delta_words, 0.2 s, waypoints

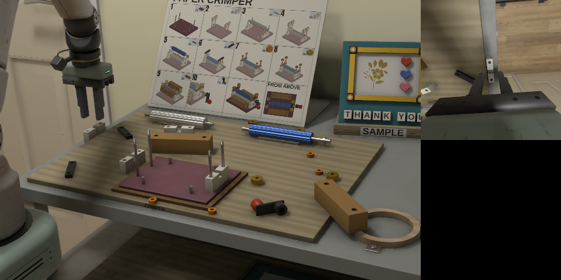R -302 548 1529, 0 100 0, -89 0 45, 32. Camera 611, -2 38 92, 100 5 0

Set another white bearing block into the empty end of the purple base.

R down 13
